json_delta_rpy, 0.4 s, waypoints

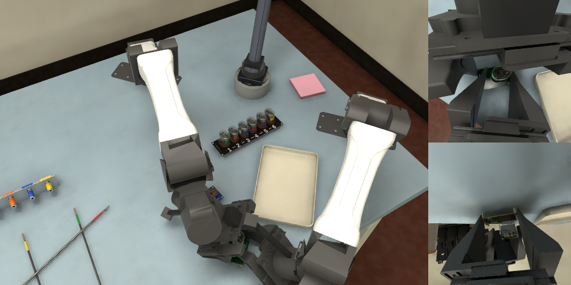R 475 93 14, -4 63 -78, -100 -6 0, 59. L 468 113 37, -18 -70 -69, -96 26 -1, 43. Camera 794 179 787, -57 -21 -79, -34 94 0

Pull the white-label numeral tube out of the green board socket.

{"right": {"position": {"x": 0.3, "y": -0.6, "z": 0.0}, "rotation": {"roll": 0.0, "pitch": 0.0, "yaw": -0.1}, "grip": 0.65}, "left": {"position": {"x": -1.6, "y": -0.1, "z": 0.0}, "rotation": {"roll": 0.0, "pitch": 0.3, "yaw": 0.0}, "grip": 0.33}}
